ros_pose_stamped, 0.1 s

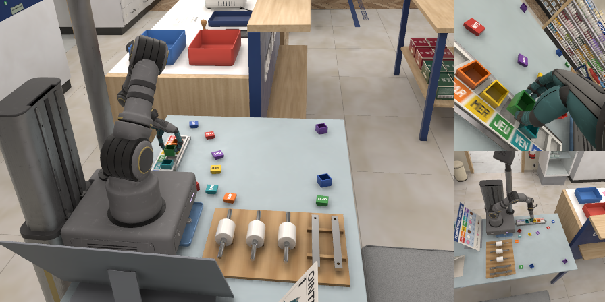R 44 384 901, 0 -1 -100, 100 0 0, 29, tips 12 19 104, 18 60 105, 3 60 105. Base. Camera 467 -909 1682, -15 84 -51, 99 15 -5
pose: {position: {x: 0.0439, y: 0.3845, z: 0.9013}, orientation: {x: 0.709, y: 0.706, z: -0.002, w: 0.002}}
gripper: {position: 0.0290}
thumb: {thumb_x: 0.0120, thumb_y: 0.0186, thumb_z: 0.1041}
index: {index_x: 0.0175, index_y: 0.0599, index_z: 0.1048}
middle: {middle_x: 0.0028, middle_y: 0.0605, middle_z: 0.1051}
base: {forward: 0.0000, left: 0.0000, turn_left: 0.000}

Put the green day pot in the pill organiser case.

pose: {position: {x: 0.0423, y: 0.3845, z: 0.8944}, orientation: {x: 0.712, y: 0.702, z: -0.002, w: 0.003}}
gripper: {position: 0.0145}
thumb: {thumb_x: 0.0128, thumb_y: 0.0340, thumb_z: 0.1001}
index: {index_x: 0.0170, index_y: 0.0499, index_z: 0.1031}
middle: {middle_x: 0.0030, middle_y: 0.0548, middle_z: 0.1034}
base: {forward: 0.0001, left: 0.0000, turn_left: 0.000}
